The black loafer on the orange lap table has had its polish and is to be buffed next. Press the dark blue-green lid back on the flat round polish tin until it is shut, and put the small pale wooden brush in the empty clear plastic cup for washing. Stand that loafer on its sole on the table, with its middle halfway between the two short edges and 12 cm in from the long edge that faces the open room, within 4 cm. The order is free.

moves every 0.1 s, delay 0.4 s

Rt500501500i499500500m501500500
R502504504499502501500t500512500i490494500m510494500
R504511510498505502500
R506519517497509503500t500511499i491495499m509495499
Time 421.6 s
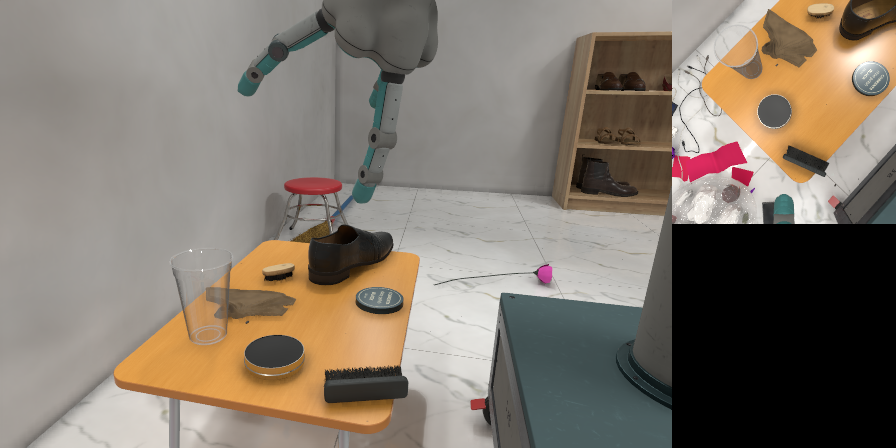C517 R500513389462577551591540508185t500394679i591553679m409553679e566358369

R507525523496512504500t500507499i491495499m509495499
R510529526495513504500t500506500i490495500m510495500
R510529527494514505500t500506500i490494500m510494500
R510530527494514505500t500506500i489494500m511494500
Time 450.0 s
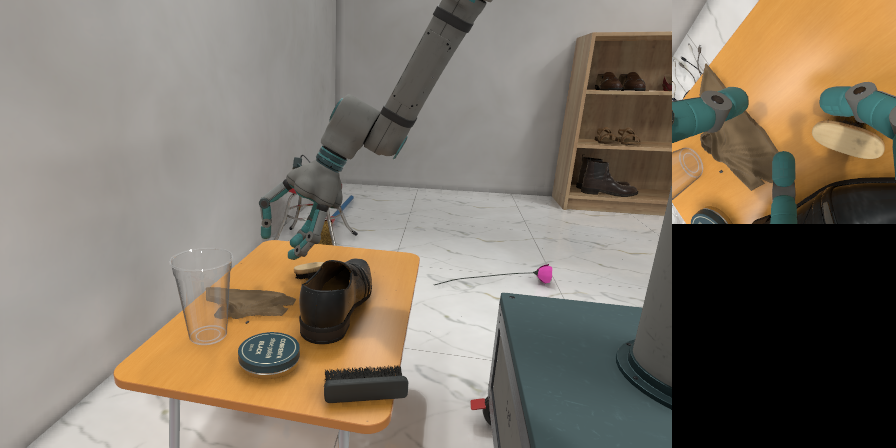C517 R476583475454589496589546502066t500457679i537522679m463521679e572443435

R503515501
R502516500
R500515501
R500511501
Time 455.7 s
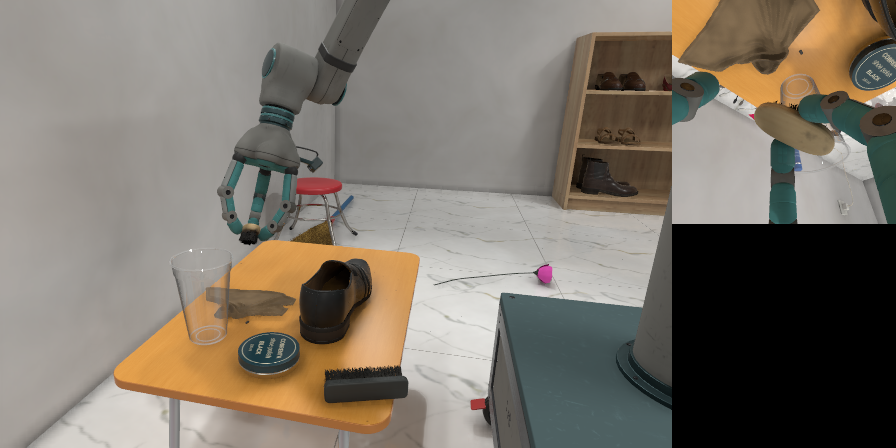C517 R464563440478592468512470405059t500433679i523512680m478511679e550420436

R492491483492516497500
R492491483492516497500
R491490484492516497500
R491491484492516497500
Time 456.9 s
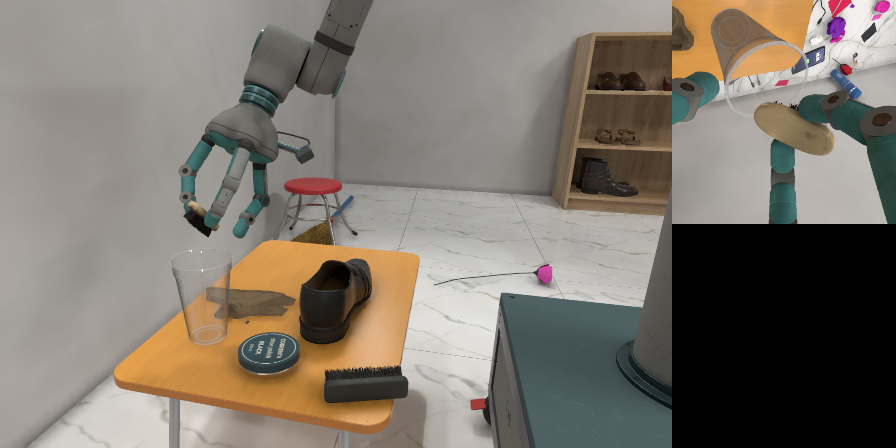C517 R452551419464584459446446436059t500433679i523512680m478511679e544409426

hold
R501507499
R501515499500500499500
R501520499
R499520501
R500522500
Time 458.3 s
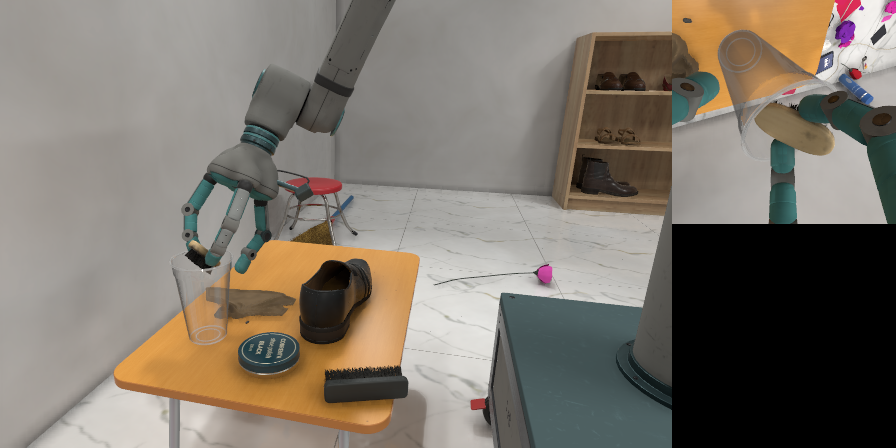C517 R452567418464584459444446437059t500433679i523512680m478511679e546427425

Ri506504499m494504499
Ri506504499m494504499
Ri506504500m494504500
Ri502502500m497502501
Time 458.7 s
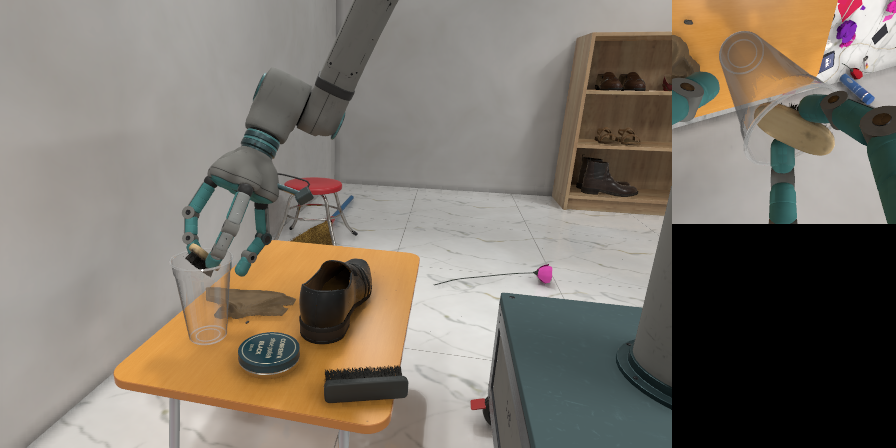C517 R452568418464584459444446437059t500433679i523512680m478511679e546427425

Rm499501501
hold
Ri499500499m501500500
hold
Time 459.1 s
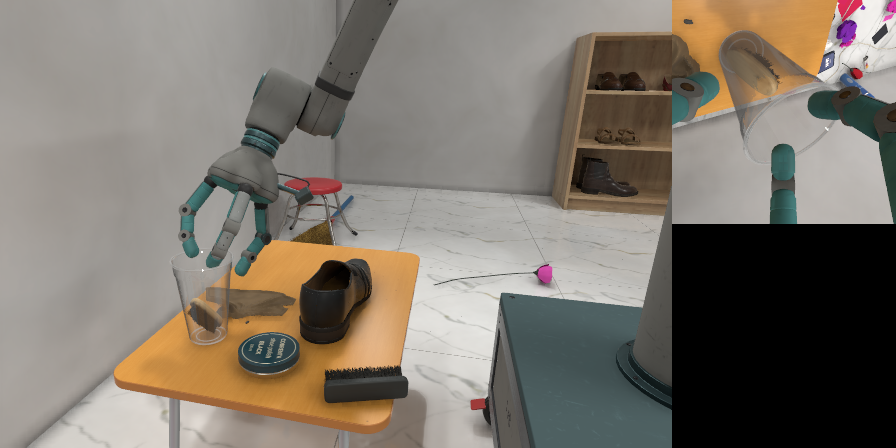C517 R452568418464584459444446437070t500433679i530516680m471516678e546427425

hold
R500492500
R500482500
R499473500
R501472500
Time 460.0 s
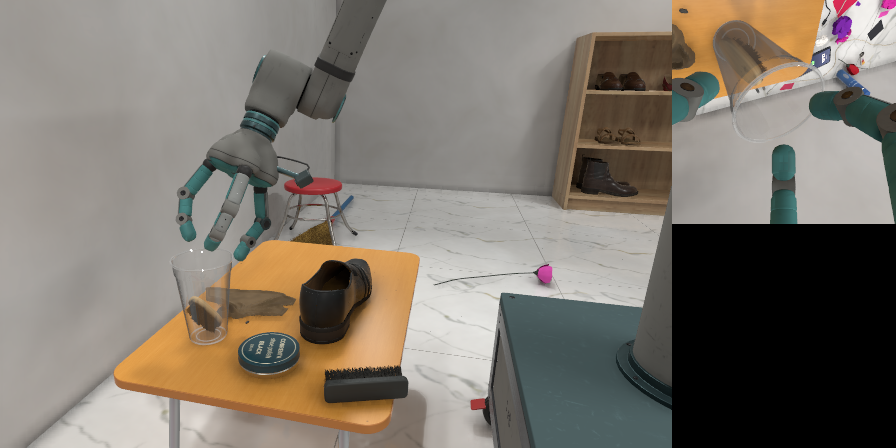C517 R452559418464584460444446437070t500433679i530517679m471517679e545419425

hold
hold
R505491499t500511500i519511500m481511500
R513482498t500499500i530517500m470518500
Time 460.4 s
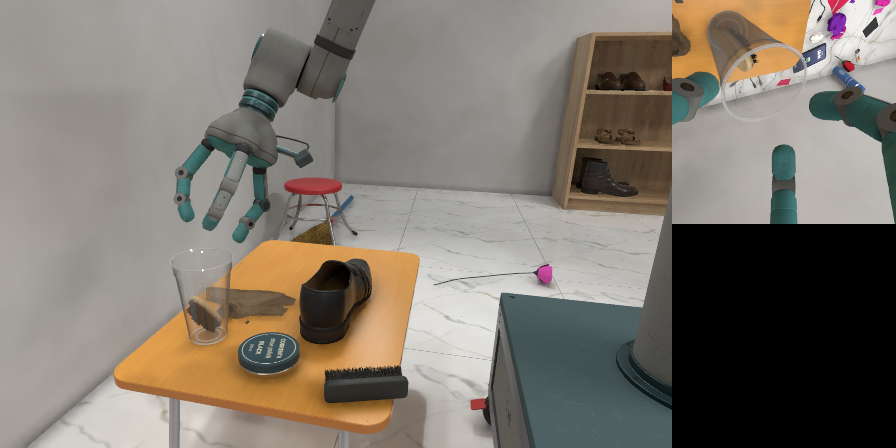C517 R452553418464584460444446437070t500433679i530517679m471517679e544410426

R522477496t500485500i537522500m462522500
R531477494t500471499i536521499m463521499
R528481495t500464499i535521499m465520499
R520487497t500475500i521512500m479512500
R511494498i515508499m486508499
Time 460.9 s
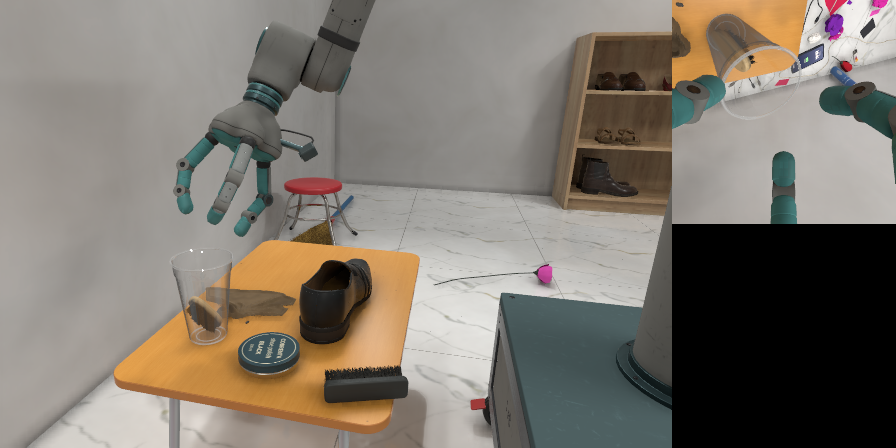C517 R455549418464584459444446437088t500439679i543525679m457525680e544405426

Rt500495500
R501500499t500496500
Rt500496499m499501500
Rt500499500
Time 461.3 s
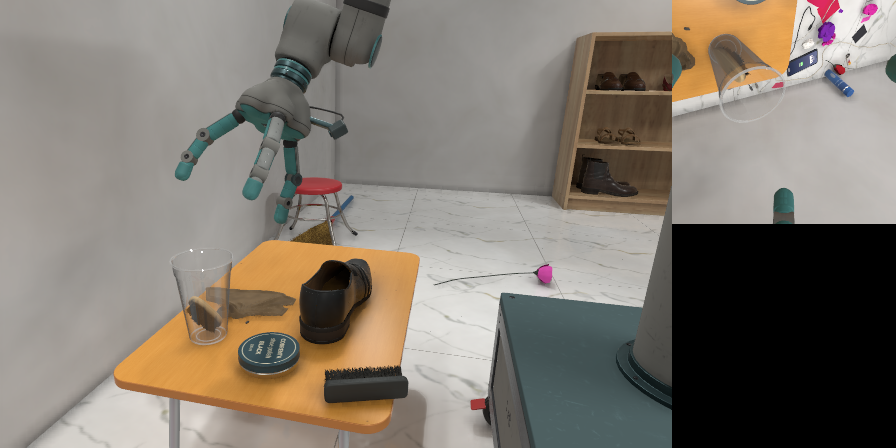C517 R466541416464584460444446437180t500400679i586550679m414550679e547390425

Rt500501500
hold
hold
hold
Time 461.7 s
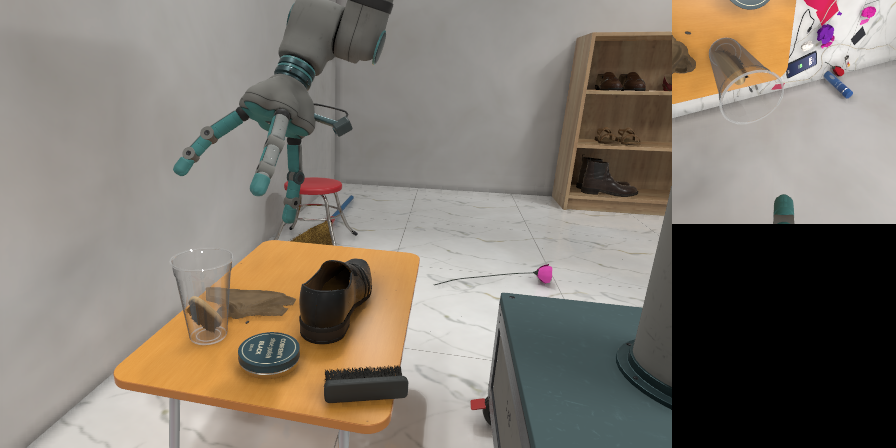C517 R467541416464584459444446437185t500393679i592553679m408553679e547389424

hold
hold
hold
hold
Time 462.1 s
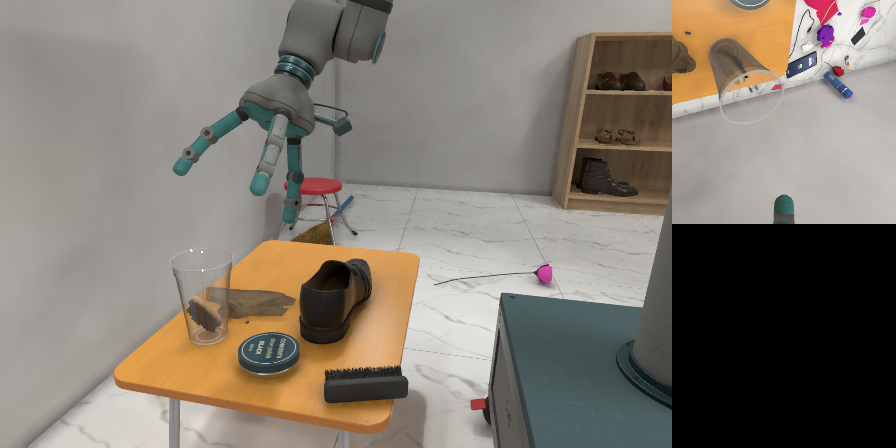C517 R467541416464584459444446437185t500394679i592553679m408553679e547389425

hold
hold
hold
hold
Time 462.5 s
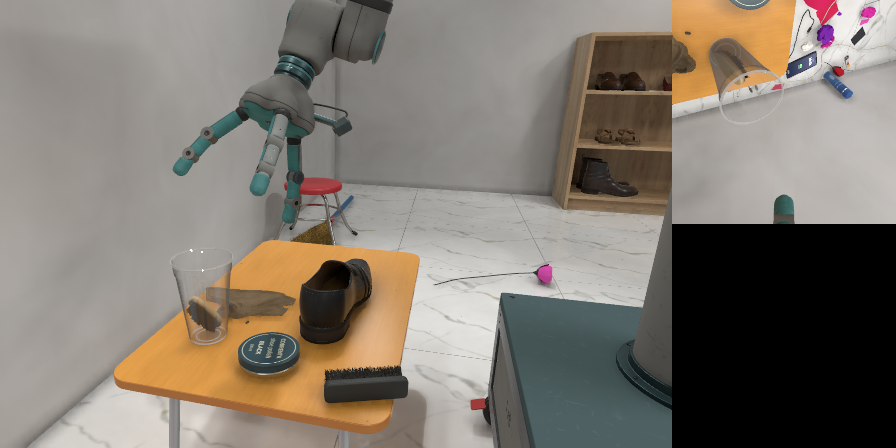C517 R467541416464584459444446437185t500394679i592553679m408553679e547389425

done
